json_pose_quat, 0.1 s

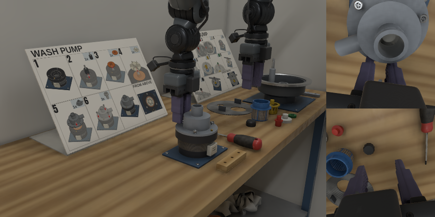R 390 -213 149, 0 1 -100, 10 99 1, 46. L 472 38 90, 0 0 -100, 0 100 0, 22. Base. Camera -4 689 374, 61 -73 -31, -77 -64 0
{"right": {"position": [0.390, -0.213, 0.149], "rotation": [0.000, -0.052, -0.999, -0.003], "gripper": 0.046}, "left": {"position": [0.472, 0.038, 0.090], "rotation": [0.000, 0.001, 1.000, 0.002], "gripper": 0.022}, "base": [0.000, 0.000, 0.000]}

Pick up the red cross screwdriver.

{"right": {"position": [0.390, -0.210, 0.149]}, "left": {"position": [0.472, 0.038, 0.092]}}
